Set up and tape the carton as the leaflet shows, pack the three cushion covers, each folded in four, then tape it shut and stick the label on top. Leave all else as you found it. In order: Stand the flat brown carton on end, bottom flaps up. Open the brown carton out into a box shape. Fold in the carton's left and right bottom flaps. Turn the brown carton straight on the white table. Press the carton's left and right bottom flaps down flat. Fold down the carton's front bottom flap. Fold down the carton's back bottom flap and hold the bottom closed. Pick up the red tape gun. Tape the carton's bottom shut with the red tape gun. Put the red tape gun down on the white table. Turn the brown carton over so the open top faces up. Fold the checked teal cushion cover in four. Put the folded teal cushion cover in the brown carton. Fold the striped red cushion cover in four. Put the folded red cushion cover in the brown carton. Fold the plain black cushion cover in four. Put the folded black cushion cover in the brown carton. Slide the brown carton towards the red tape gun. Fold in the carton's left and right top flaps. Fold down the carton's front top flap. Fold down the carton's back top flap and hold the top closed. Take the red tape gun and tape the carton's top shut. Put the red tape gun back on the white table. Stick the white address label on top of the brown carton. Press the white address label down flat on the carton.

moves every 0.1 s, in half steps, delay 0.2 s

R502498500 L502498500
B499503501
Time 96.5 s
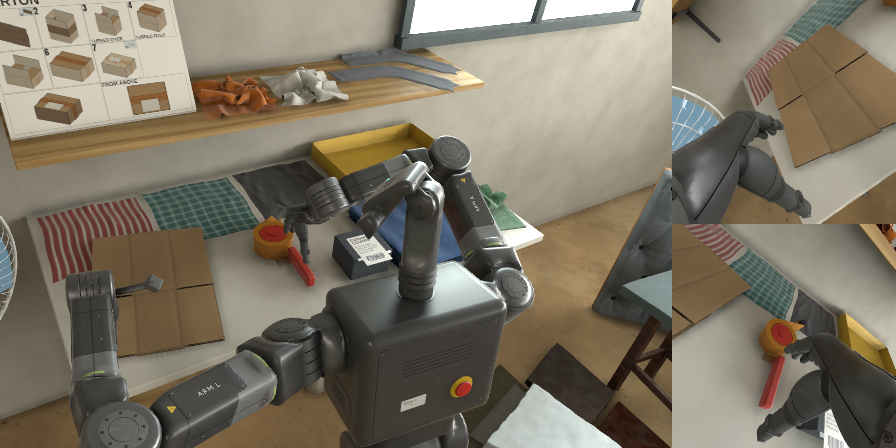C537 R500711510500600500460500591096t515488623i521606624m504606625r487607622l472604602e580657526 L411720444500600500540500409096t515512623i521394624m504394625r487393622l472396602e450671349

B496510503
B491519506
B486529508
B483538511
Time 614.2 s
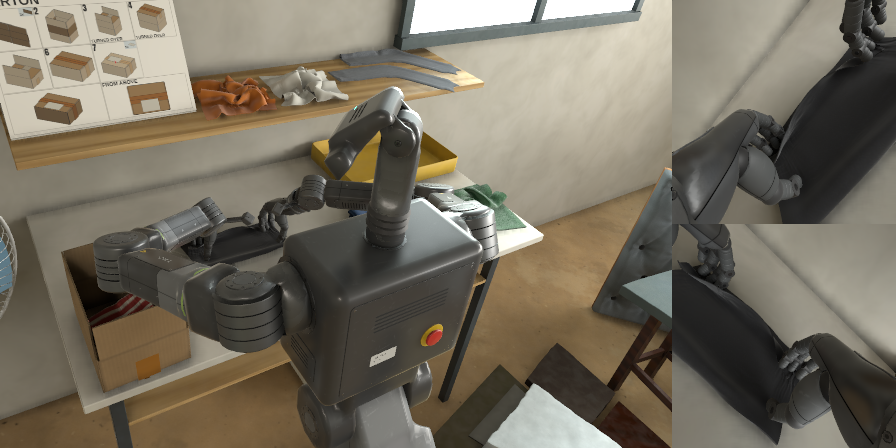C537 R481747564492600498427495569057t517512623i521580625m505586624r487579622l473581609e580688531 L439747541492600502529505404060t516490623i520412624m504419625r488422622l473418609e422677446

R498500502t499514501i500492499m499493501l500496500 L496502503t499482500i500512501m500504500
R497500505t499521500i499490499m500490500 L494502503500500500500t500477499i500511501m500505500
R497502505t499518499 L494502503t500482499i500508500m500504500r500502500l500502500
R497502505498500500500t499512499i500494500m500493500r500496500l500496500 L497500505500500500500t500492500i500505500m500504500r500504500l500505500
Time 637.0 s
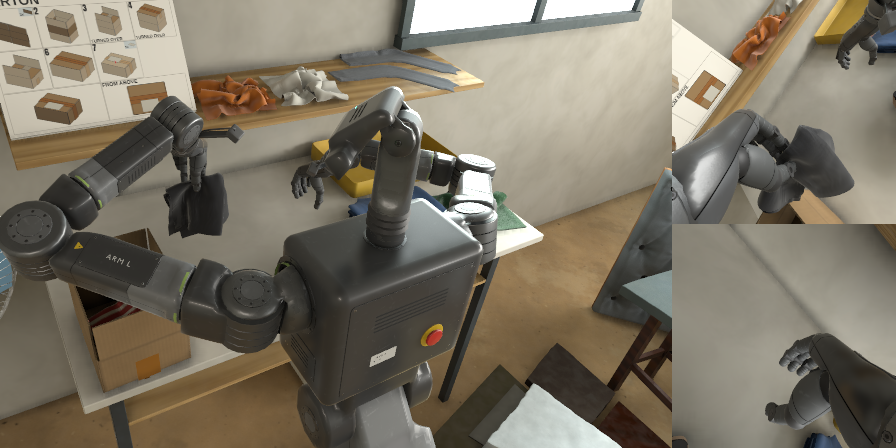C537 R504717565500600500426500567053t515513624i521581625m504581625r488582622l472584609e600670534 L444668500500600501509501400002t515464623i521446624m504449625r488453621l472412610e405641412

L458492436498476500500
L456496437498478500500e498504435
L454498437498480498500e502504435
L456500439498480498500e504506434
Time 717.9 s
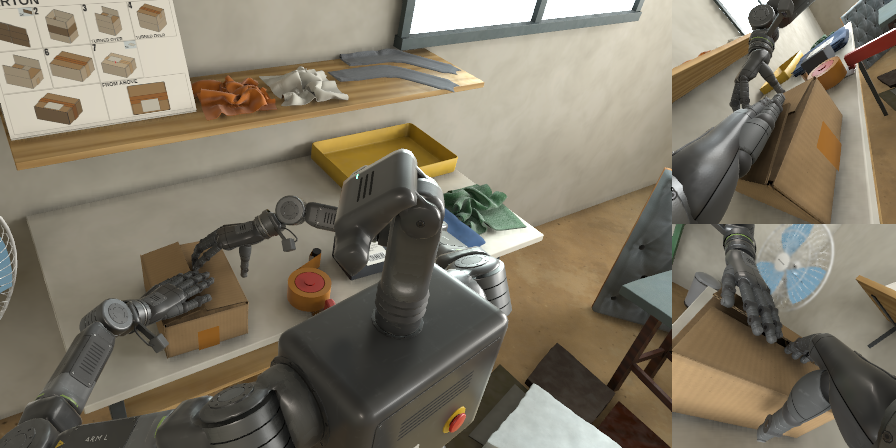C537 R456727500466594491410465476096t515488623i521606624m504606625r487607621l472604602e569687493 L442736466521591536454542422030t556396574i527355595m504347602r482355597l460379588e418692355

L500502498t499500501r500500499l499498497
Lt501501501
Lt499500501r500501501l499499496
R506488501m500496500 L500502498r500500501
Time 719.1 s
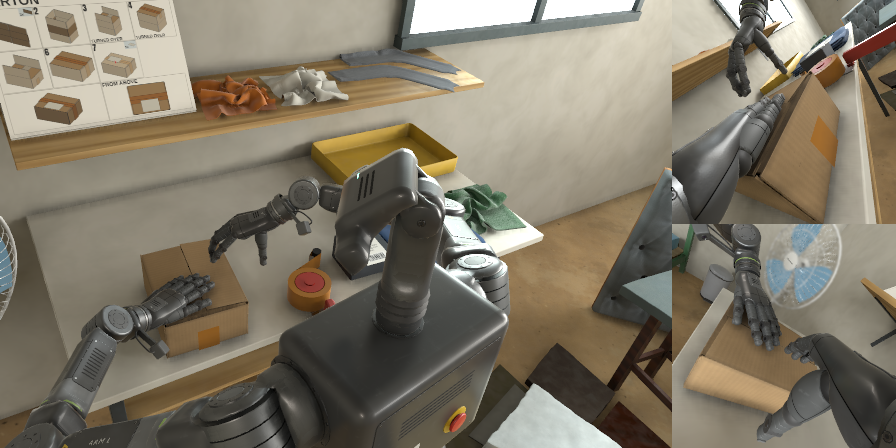C537 R469716497479598495406479473096t515488623i521606624m504606625r487607621l472604602e577676497 L442738466522590537454543422031t556396574i527355595m504345601r482353596l460377585e419695354

R566494460510494466500e511466506 Lt500501502r500502502
R568494459510494468500e511464506 Lr500502503
R567496457508494468500 Lt500501502
R570498459508494466500 Lt501502501r500503503
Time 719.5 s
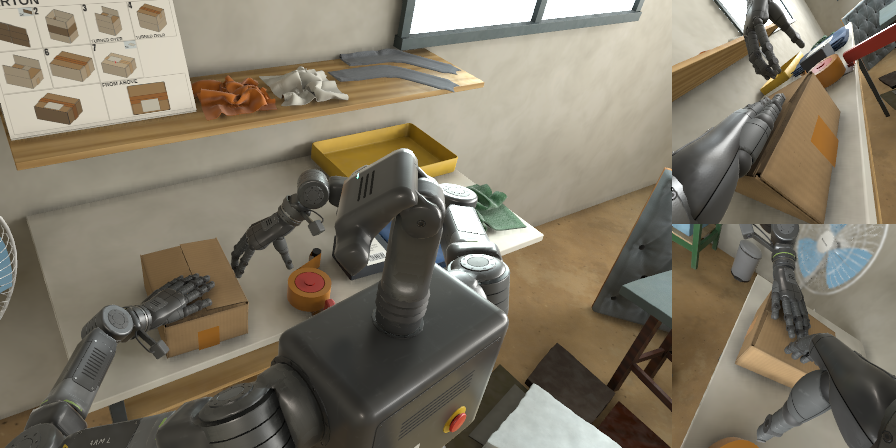C537 R484715489504600501405504469096t515488623i521606624m504606625r487607621l472604602e582669499 L442738466522590538454544422031t556396574i527355595m505346601r482354596l460377585e419695355

R572502461508494466500 Lr500501501
R574510462508494468500 Lt500501501m500502503r500501501
R574518462508494468500 Lr500502502
R573522464508496468500 Lt499500501r500503503
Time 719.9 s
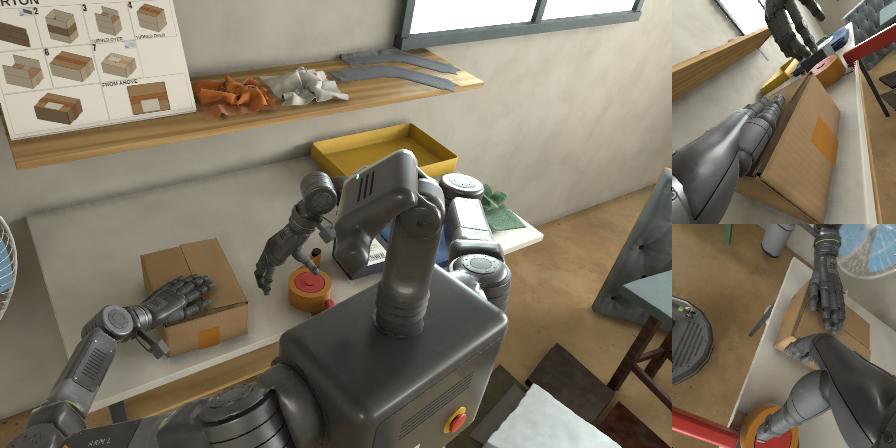C537 R502715480530595509411531466096t515488623i521606624m504606625r487607621l472604602e585664500 L442738466522590538454544422031t556397575i527355595m505346601r482354597l460377585e419695355

R571528465508496468500 Lt500500501
R569534467509494470500 Lm499502502
R567538467509494470500e492504499
R556534472508496474500
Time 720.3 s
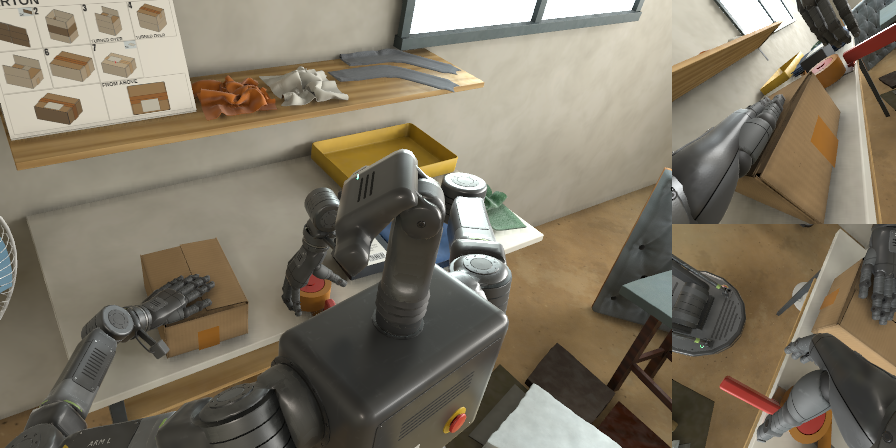C537 R519721473550585517422553466096t515488623i521606624m504606625r487607621l472604602e586664499 L442738466522590538454544422031t556396575i527355595m504346602r482355597l460377585e419695355

R541524478505498481500 Lt500501500m500503503
R524514487502498489500
Lt500501500
Lt503501500
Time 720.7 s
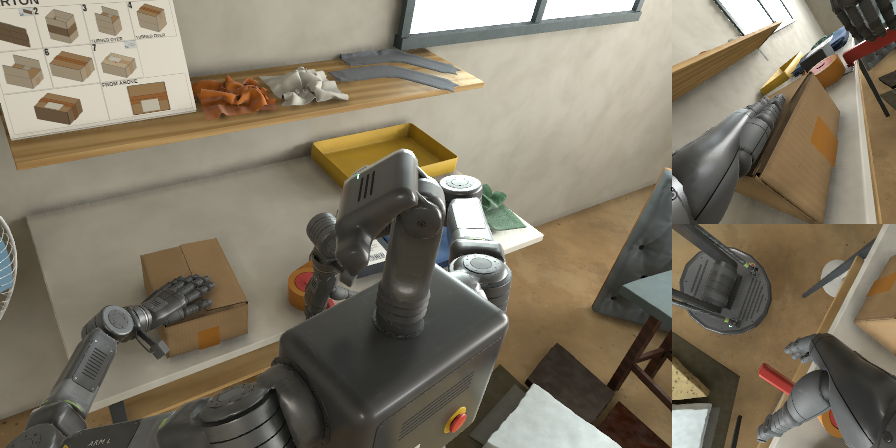C537 R529726468562575522432566466096t515488623i521606624m504606625r487607621l472604602e585665499 L442738466522590538454544422031t556396575i527355595m504346602r482355597l460377585e419695355

Lt505501500
Ri500498501
Rt511507502i501503499m500502500 Lt499500501
Rt542532499i502514494m500512498r500506499l500501499
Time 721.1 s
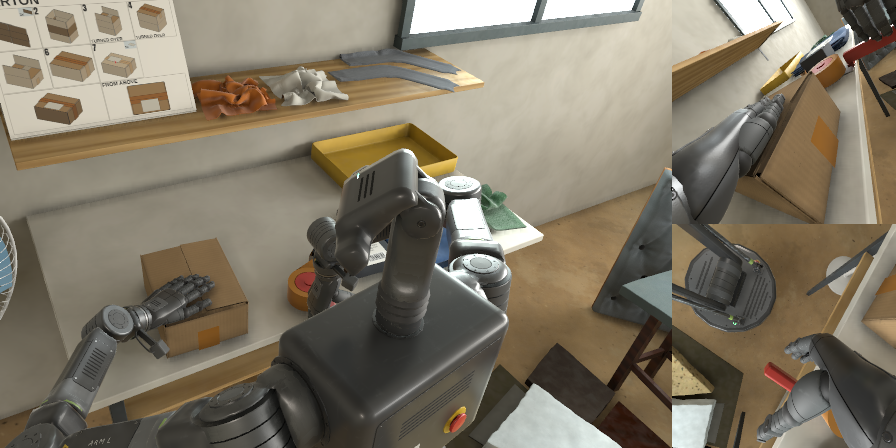C537 R530727468563574522434567466096t515488623i521606624m504606625r487607621l472604602e585666499 L442738466522590538454543422031t558397574i527355595m504347602r483355597l460377585e419695355

Rt558562483i504528483m500525494r498518493l496506496 Lt497500501
Rt543583463i505532475m500534486r497524489l493509494
Rt499584453i504522481m501528484r496525483l491513489 Lt498500501m500502503
Rt479555467i502512488m501517488r497516487l493512488 Lt500500501
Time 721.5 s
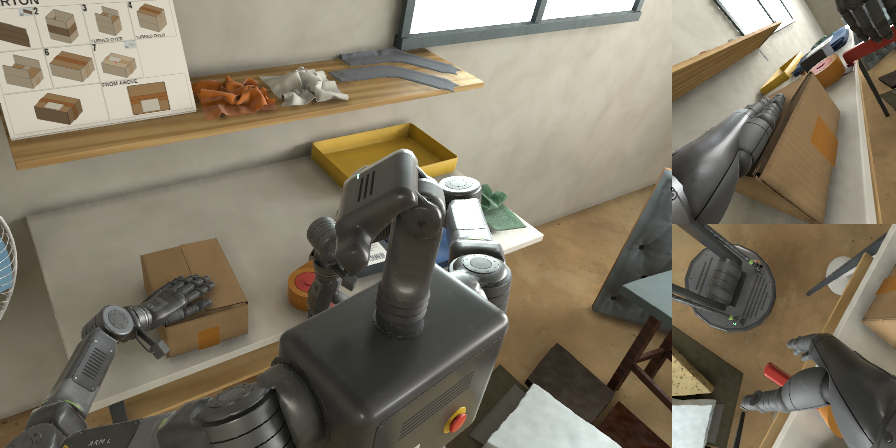C537 R530727468563574522434567466086t559519621i523621617m504620623r487615619l471606601e585666499 L442738466522590538454544422031t556396574i527355595m504347602r482355597l460377585e419695355

Rt484520489i500504495m500508493r498512489l496505494
Rt492504499i500498502m500501498r499506494 Lt498500501
Rt500499501i498477512m500485509r500496503l499501498 Lt498500501
Rt502498502i497455510m500460514r502472515l501489506
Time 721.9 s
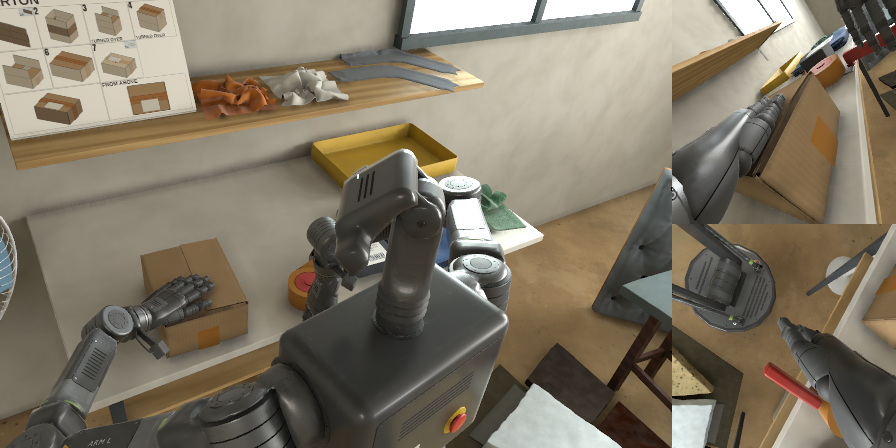C537 R530727468563574522434567466029t561600576i526640601m504650606r482643600l461619590e584666499 L442738466522590538454544422031t556396574i527355595m504346602r482355597l460377585e419695355

Rt505495503i498452500m500449507r504450512l505469508
Ri499468491m500456494r503447499l506459502
Rm500475492r502468493l504468494 Lm500503502
Ri500495496
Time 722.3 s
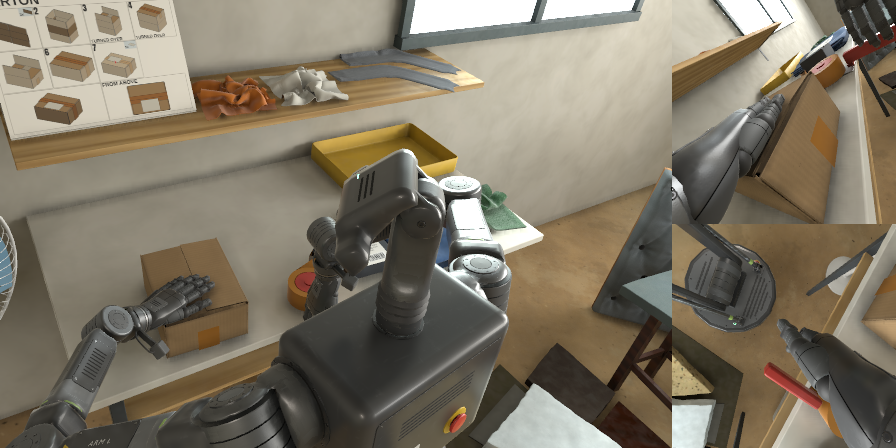C537 R530727468563574522434567466000t563597579i523589610m504600618r486601614l465594600e585666499 L442738466522590538454544423031t555396574i527355595m504346602r482355597l460377585e419695355

Rr500496498 Lm500502501
Rl501497497 Lm500503503
R500506500 Lm500501502
R498516502502500498500
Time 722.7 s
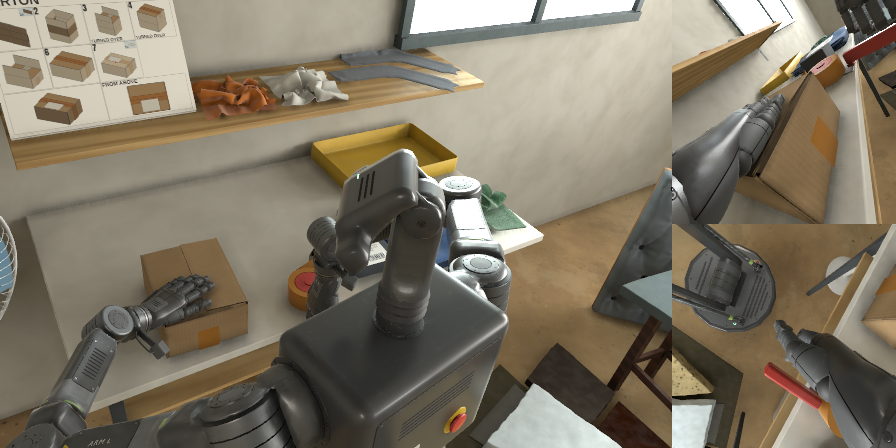C537 R530727468563574522434567466000t564596579i523580605m504584611r487579606l468571593e585666499 L442738466522590538454544422030t555396574i527355595m504347601r482355597l460377585e419695355

R499526504 Lm500502502
R499536504501500496500
R501542504501498496500 Lm500502502
R501542504503498495500 Lm500503504
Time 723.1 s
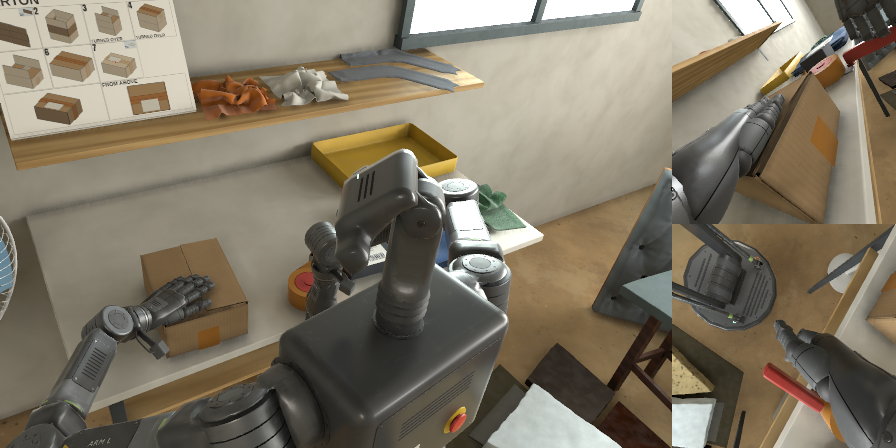C537 R530731469564573523434568467000t564596579i523580605m504584611r486578606l469569591e584667499 L442738466522590538454544422030t555396574i527355595m504347602r482355597l460377585e419695355

R502542502503500493500
R504542499503500493500 Lm501502503
R510540500503500493500
R514538501503500493500
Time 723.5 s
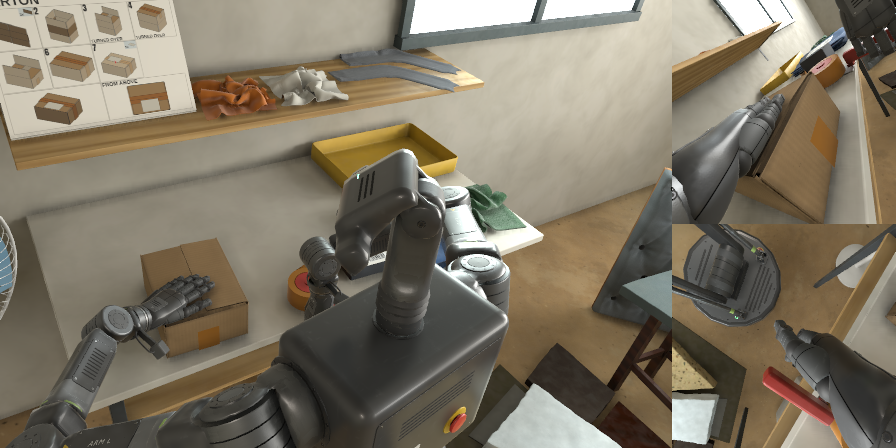C537 R530741469568570524438571468000t564596579i523580605m504584611r486578606l469569591e581672499 L442738466522590538454544423030t555396574i527355595m504347602r482355597l460377585e419695355

R521530506503500493500 Lm500502502
R530520511503500493500 Lt500501501
R537508516503500495500
R539500515503500495500 Lt499501502
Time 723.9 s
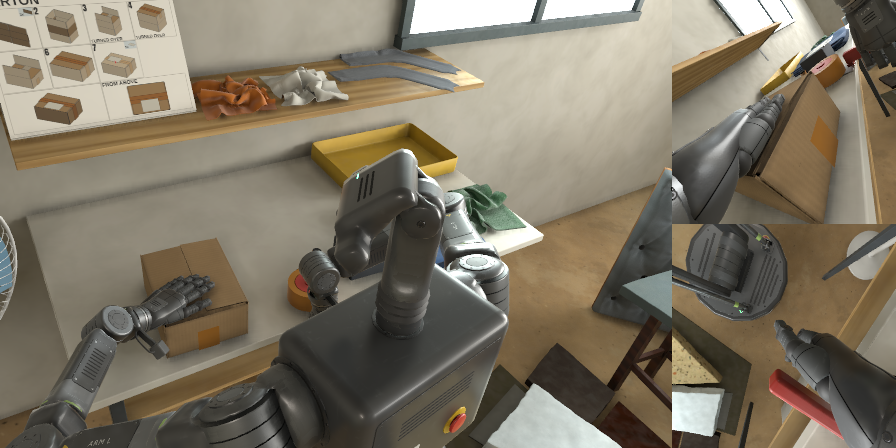C537 R535748471572565526442576469000t564596579i523580605m504584611r486578606l469569591e581676498 L442738466522590538454544422031t555396574i527355595m504347602r482355597l460377585e419695355

R531492513503500493500 Lt499500502
R522488508503500493500e507484503
R511490504503500495500l499500500e498488502 Lr500501502
Lt499500500
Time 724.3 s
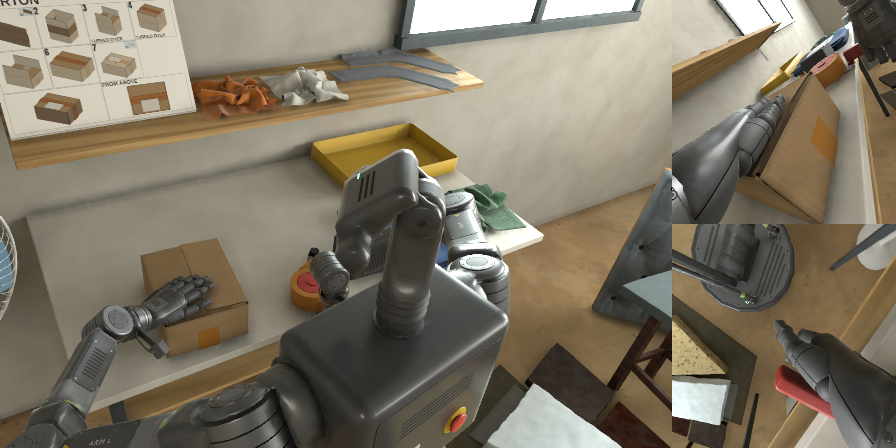C537 R541748474574562527445578471000t564596579i523580605m504584611r486578606l469569591e585675497 L442738466522590538454544422031t555396575i527355595m504347602r482355597l460377585e419695355

Lt500501500
Rl500499500 Lt500501500r501503503
Lt499500501r501503504
Lt501500501
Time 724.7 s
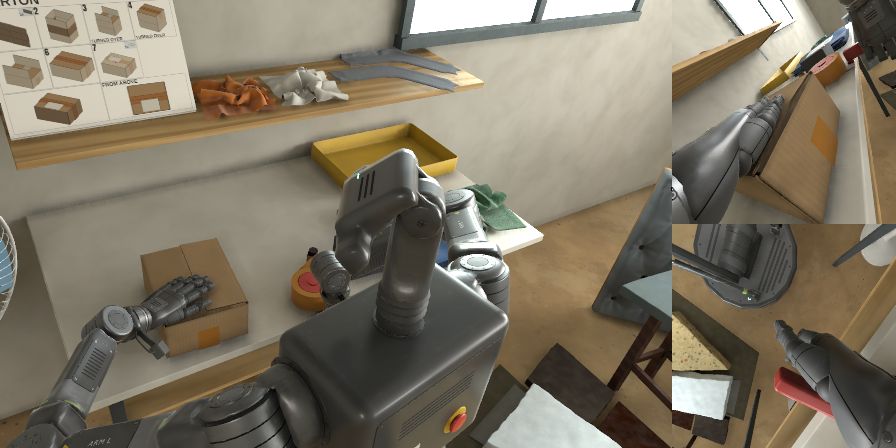C537 R542747474575560527447580472000t564596579i523580605m504584611r486578606l468569591e585673498 L442738466522590538454544422031t554396574i527355595m505346602r483355598l460377585e419695355

R500498500l500499500 Lt500500501r500502502
Lr500504505
Rl500498500 Lr500503504
Lr500502503
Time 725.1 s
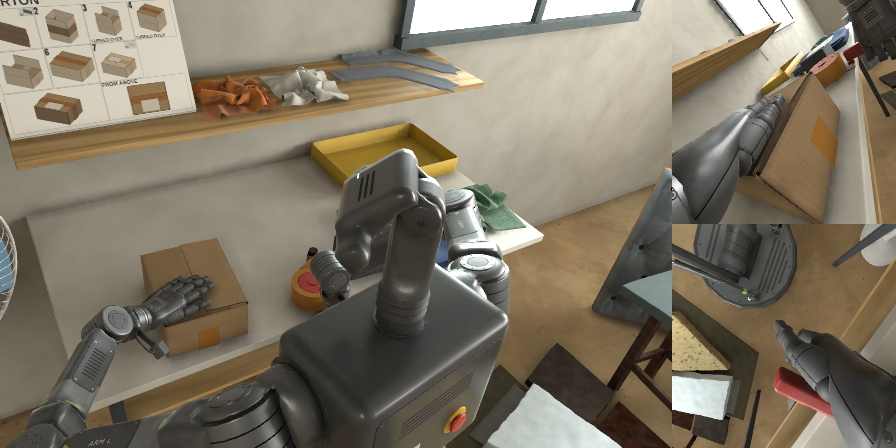C537 R542747474575560527447580471000t564596579i523580605m504584611r486578606l468569591e585673498 L442738466522590538454544422031t555396575i527355595m505347602r483355598l460377585e419695354

R500498500 Lr500505505
Rl500499499 Lm500502502r500501501
R500498500500496500500 Lr500503503
R498502502498486502500 Lt500501500r500501501
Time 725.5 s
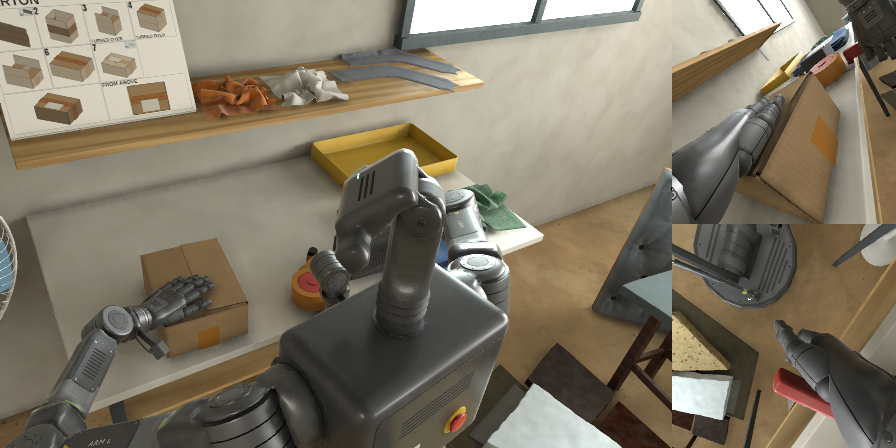C537 R542747474575560527447580471000t564596579i523580605m504584611r486578606l468568592e585673498 L442738466522590538454544423030t555396575i527355595m504347602r483355598l460377585e419695354

R497504505497480505500
R499508506496480509500 Lr499500500
R505510507494484511500l500501500 Lt501500500
R512512508492490514500 Lt500499500r499500500
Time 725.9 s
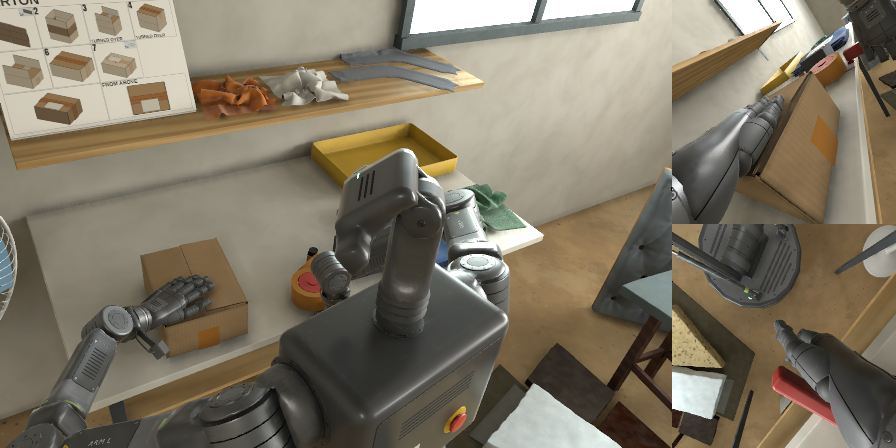C537 R542748475569563535448577464000t564596579i523580605m504584611r486578606l468568591e587673498 L442739466522590538454544422031t554396574i527355595m505347602r482355597l460377585e419695355

R516510509494496513500 Lt499499500m499502502
R520506511496500509500 Lt497500501r500501500
R521502513498500502500 Lt498500501r500501500l501503503
R521496513502500498500 Lt498500501m500503503r500502501l501500500
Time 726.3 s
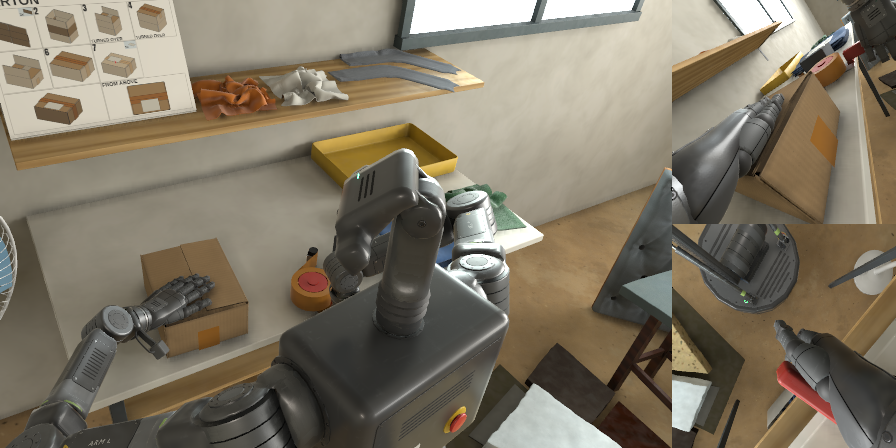C537 R544751477562570535444571458000t564596579i523580605m504584611r486578606l468568591e593672497 L442739466522590538454543422030t554395574i527355595m504346601r482354596l460377585e419695355

R516492511505500493500 Lm500503504r500502502l501501501
R512484510506500489500 Ll500499499
R507482507506500489500t500500501 Lt498500501l500500499
hold
